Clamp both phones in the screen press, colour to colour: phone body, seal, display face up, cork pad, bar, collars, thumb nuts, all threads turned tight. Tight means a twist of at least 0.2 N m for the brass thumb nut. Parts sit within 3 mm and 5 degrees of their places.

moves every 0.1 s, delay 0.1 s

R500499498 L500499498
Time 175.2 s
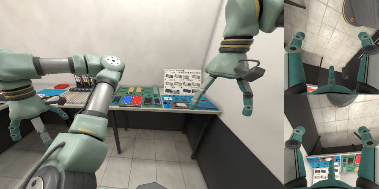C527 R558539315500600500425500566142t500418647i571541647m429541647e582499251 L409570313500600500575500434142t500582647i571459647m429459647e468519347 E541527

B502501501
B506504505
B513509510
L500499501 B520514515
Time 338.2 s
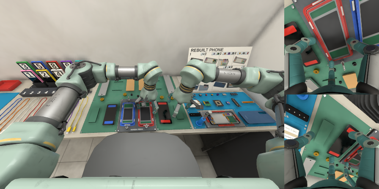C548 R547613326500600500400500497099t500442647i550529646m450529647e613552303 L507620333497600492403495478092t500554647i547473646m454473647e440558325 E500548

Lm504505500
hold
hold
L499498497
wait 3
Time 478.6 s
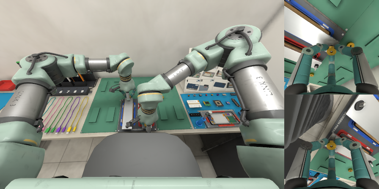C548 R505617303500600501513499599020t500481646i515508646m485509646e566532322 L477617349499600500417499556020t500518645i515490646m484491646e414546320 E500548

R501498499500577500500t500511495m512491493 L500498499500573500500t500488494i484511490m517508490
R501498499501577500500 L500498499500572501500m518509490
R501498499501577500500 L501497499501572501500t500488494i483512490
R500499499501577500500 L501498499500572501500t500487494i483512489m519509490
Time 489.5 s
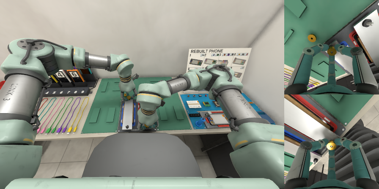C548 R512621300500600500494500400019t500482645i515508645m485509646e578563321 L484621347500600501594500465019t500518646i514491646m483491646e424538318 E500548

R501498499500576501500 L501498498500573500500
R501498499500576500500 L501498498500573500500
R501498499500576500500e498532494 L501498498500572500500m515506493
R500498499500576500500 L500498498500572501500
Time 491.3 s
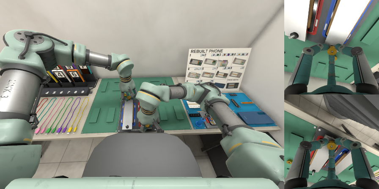C548 R512621300500600500400500501023t500480645i517510646m483510647e576581318 L484621347500600500442500419023t500520646i516491647m483490646e426533317 E500548

Lt500505500i505497500m496498500
R500499499t500499500m498501500
Rt500498501i502501500m497502500
Rt500498501i502501500 Lt500501500i502499500m499499500
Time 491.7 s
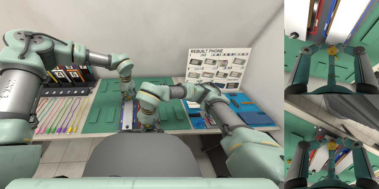C548 R512621300500600500400500501028t500478645i519511646m481511646e576581318 L484620347500600500442500419032t500525646i521488647m479488646e426533317 E500548

Rt500498501
R500499499500487500500t500498500 L500499499500488500500
R500499499500465500500i501501500 L500499499500467500500
R500499499500443500500t500499500 L500499499500446500500
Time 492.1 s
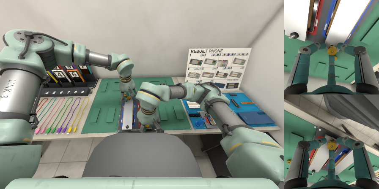C548 R512621300500600500400500495033t500475646i521512646m478512646e576579318 L484621347500600500446500416034t500525646i522487647m478487646e426534317 E500548

R500499499500430500500 L500499499500434500500
R500499499500425500500 L500499499500429500500
R500498499500424500500 L500498499500428500500
R500498499500424500500 L500498499500428500500
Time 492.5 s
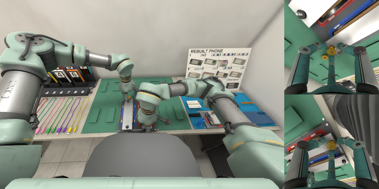C548 R512621300500600500430500429034t500475646i522513646m478512646e578570320 L484621347500600500512500401034t500525646i522487647m478487646e426535317 E500548

R501498499500424500500 L500499498500427500500
R501499499500424500500 L500499499500427500500
R501499499500424500500 L500499499500427500500
R500499499500424500500 L500499499500427500500
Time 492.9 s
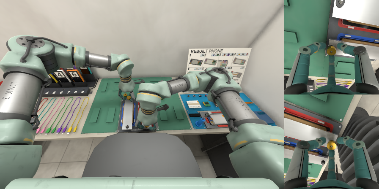C548 R512621300500600500506500400034t500475646i522513646m478512646e578561321 L484621347500600500580500440034t500525646i522487647m478487646e425537318 E500548

R500498499500424500500 L500499499501428500500e499507501
R500498499500423500500 L500499499501428500500
R500499499500423500500 L500499499500428500500
R500499499500423500500 L500499499500427500500
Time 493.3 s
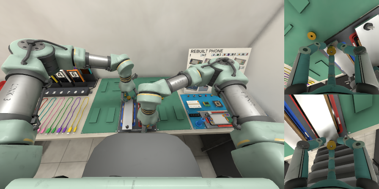C548 R512621300500600500578500438034t500475646i522513646m478512646e577551321 L484621347500600500599500515034t500525646i522487647m478487646e424540318 E500548

R500499499500424500500 L500498499500427500500
R500499499500424500500 L500499499500427500500
R500499499500424500500e496479498 L500499499500427500500
R500499499500424500500 L500499498500427500500
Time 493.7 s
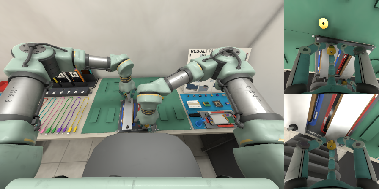C548 R512621300500600500599500517034t500475646i522513646m478512646e575543321 L484621347500600500558500581034t500525646i522487647m478487646e423543318 E500548

R501498499500424500500 L500499499500427500500
R501498499500423500500 L500499499500428500500
R501498499500423500500 L500498499501428500500
R500499499500423500500 L500499499500427500500
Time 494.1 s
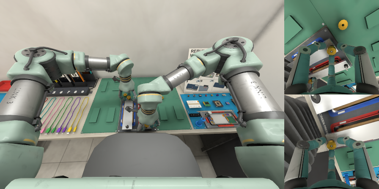C548 R505618303500600501553500585034t500475646i522513646m478512646e567533323 L477618350500600500482500598034t500525646i522487647m478487646e415544320 E500548

R500499499500424500500 L500498499500427500500
R500499499500424499500 L500499499500427500500
R500499499500424499500 L500499499500428500500
R500499499500423499500 L500499499500428500500e500511500
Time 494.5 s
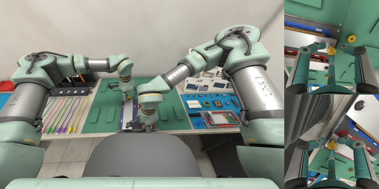C548 R505618303500600500472500596034t500475646i522513646m478512646e564527322 L477618350500600500417500556034t500525646i522487647m478487646e414548320 E500548

R500499499500423500500 L500499498500427500500
R501499499500436500500 L501498499500427500500
R501499499500459500500 L501499499500427500500
R501499499500480500500 L501499499500439500500
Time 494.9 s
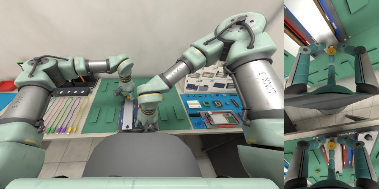C548 R512621300500600501412500548034t500475646i522513646m478512646e568524317 L484620347500600500402500480034t500525646i522487647m478487646e420554318 E500548

L500499499500460500500
hold
hold
hold
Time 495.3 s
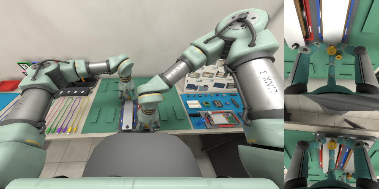C548 R512621300500600500408500538034t500475646i522513646m478512646e568523317 L484621347500600500420500440034t500525646i522487647m478487646e420557318 E500548

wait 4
L500499499
hold
hold
Rt500504500i497498500m504498500 Lt500495500i496503500m503502500
hold
Rt500504500m504498500 Lt500495500i496503500m504502500
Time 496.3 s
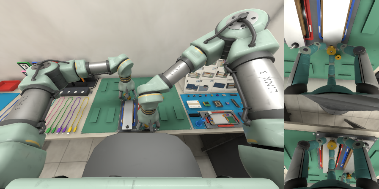C548 R512621300500600500408500538029t500477646i520512646m481511647e568524317 L484621347500600500420500439029t500522646i520489647m480489646e420557318 E500548

Rt500504500i497498500m504498500 Lt500496500i496502500m504502500
Rt500504500i497498500 Lt500499500i499500500m501501500
Rt500499500i500500501m501499500 Lt500494498i492504497m507504497
Rt500504498i494497497m507496496 Lt500488494i484509491m514508492
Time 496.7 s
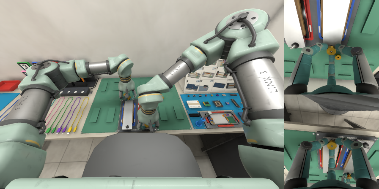C548 R512621300500600500408500538024t500480646i518510647m483510647e568524317 L484621347500600500420500439021t500518646i516491646m484491646e420557318 E500548

Rt500508496i489494494m512493493 Lt500484492i480512488m518511489
R500499499500513500500t500508497i490494495m511494494 L501499499500512501500t500487493i482510489m516509491
R500498498500535500500t500510496i486492493m515492492 L501498499500533501500t500488494i483510490m514508492
R500498498500557500500t500510495i486492492m515491491 L501498499500554501500
R500498498500570500500m515491492 L501498500500566500500m516506492
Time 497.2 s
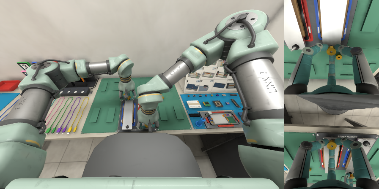C548 R512621300500600500417500555019t500483645i516509645m485509645e569525318 L484621347499600500411499455019t500517645i515491646m484493645e421555318 E500548

R500498498500575500500t500511494i484492491m517490490 L501498500500571500500
R500498498500576500500t500513494i482491490m519489489 L500498499500572500500
R500498498500576500500t500515493i479489488m521488487 L500498499500573500500
R499498498500576500500t500515492i479489487 L501498499500573500500
